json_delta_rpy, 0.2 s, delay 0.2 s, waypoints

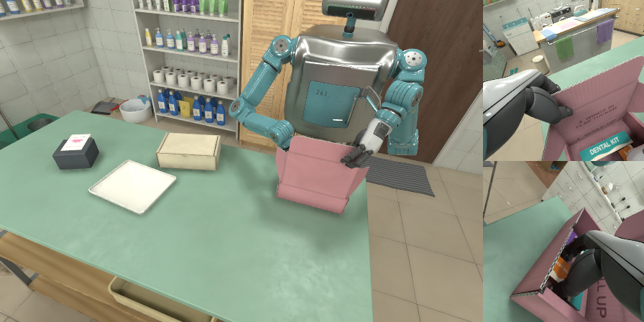R 433 -44 798, 9 1 -100, 0 100 1, 65, tips 15 7 124, 21 87 125, 4 87 125. L 548 65 1018, -4 -42 -90, -100 0 4, 0, tips 15 -40 123, 21 -52 125, 3 -52 125. Base. Camera 1192 -54 1465, -74 -23 -63, -32 95 3

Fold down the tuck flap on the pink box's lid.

{"right": {"position": {"x": -0.2, "y": -1.2, "z": -6.7}, "rotation": {"roll": -1.0, "pitch": 0.0, "yaw": -0.1}, "grip": 0.71, "thumb": {"thumb_x": 0.0, "thumb_y": -1.5, "thumb_z": 0.0}, "index": {"index_x": 0.0, "index_y": 3.6, "index_z": 0.1}, "middle": {"middle_x": 0.0, "middle_y": -0.2, "middle_z": 0.0}}, "left": {"position": {"x": -2.5, "y": 0.7, "z": -2.4}, "rotation": {"roll": -0.4, "pitch": -23.5, "yaw": 0.5}, "thumb": {"thumb_x": 4.1, "thumb_y": -28.4, "thumb_z": -14.7}, "index": {"index_x": -2.0, "index_y": 17.7, "index_z": -9.2}, "middle": {"middle_x": 1.9, "middle_y": 10.7, "middle_z": -5.4}}, "base": {"forward": 0.1, "left": 0.0, "turn_left": 0.0}}
